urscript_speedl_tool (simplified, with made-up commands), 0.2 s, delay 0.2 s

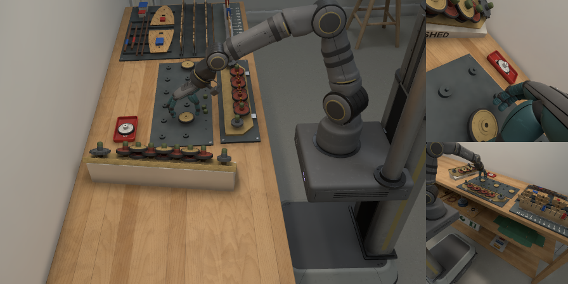R -116 816 1015, 0 100 0, -100 0 -3, 60, tips 13 3 104, 20 75 105, 5 75 105. Base. Camera 1673, -2 68 73, 100 4 0

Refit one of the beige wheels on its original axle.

speedl(in_tool([0.001, 0.000, 0.041, 0.00, 0.00, 0.00]), a=5)
rq_move(65)
set_thumb([0.000, 0.000, 0.000])
set_index([0.000, 0.000, 0.000])
set_middle([0.000, 0.000, 0.000])
set_base([0.000, 0.000, 0.00])
